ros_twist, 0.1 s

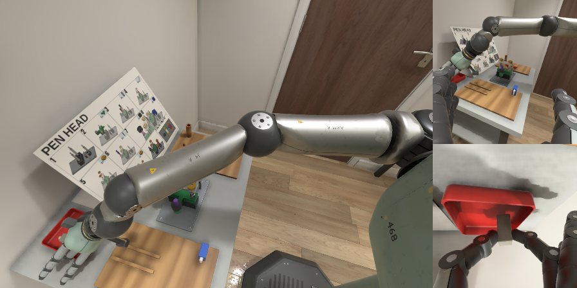R 801 95 57, 65 14 -75, -21 98 1, 14, tips 0 -17 144, 23 87 141, 0 15 146, -23 84 143. L 445 313 225, 34 -94 -7, -94 -35 6, 126, tips 0 76 145, 23 -74 147, 0 -74 147, -23 -74 147. Base. Camera 435 167 642, 14 -65 -74, -96 -27 7

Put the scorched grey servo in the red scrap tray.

right_twist: {linear: {x: 0.000, y: -0.001, z: -0.019}, angular: {x: 0.00, y: 0.00, z: 0.00}}
right_gripper: {position: 0.000}
right_thumb: {thumb_x: 0.000, thumb_y: 0.000, thumb_z: 0.000}
right_index: {index_x: 0.000, index_y: 0.000, index_z: 0.000}
right_middle: {middle_x: 0.000, middle_y: 0.000, middle_z: 0.000}
right_ring: {ring_x: 0.000, ring_y: 0.000, ring_z: 0.000}
left_twist: {linear: {x: 0.000, y: 0.000, z: 0.000}, angular: {x: 0.00, y: 0.00, z: 0.00}}
left_gripper: {position: 0.126}
left_thumb: {thumb_x: 0.000, thumb_y: 0.000, thumb_z: 0.000}
left_index: {index_x: 0.000, index_y: 0.000, index_z: 0.000}
left_middle: {middle_x: 0.000, middle_y: 0.000, middle_z: 0.000}
left_ring: {ring_x: 0.000, ring_y: 0.000, ring_z: 0.000}
cmd_vel: {linear: {x: 0.000, y: 0.000}, angular: {z: 0.00}}
